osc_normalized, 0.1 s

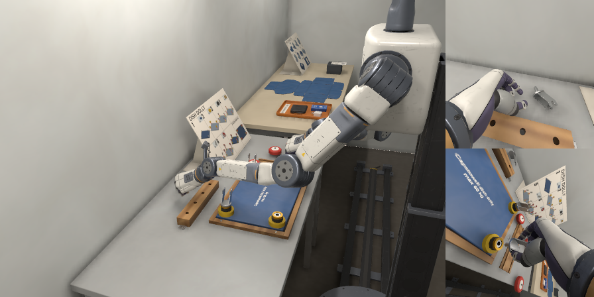R 343 -133 124, 0 -50 -87, 100 -1 0, 14, tips 15 26 124, 15 67 125, 7 45 63, -10 42 56, -22 42 51. L 727 98 61, 30 -52 -80, -86 -50 0, 7, tips 15 -31 125, 16 -62 125, 6 -44 74, -10 -40 66, -21 -39 59. Base. Camera 88 1218 847, 35 -83 -44, -93 -37 -4

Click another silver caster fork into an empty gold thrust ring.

[-0.002, -0.003, -0.006, 0.000, 0.000, 0.000, 1.00, 0.000, 0.000, 0.000, 0.000, 0.000, 0.000, 0.000, 0.000, 0.000, 0.000, 0.000, 0.000, 0.000, 0.000, 0.000, 0.000, 0.000, 0.000, 0.000, 0.000, 0.000, 0.85, 0.000, 0.000, 0.000, 0.000, 0.000, 0.000, 0.000, 0.000, 0.000, 0.000, 0.000, 0.000, 0.000, 0.000, 0.000, 0.000, 0.000, 0.000]
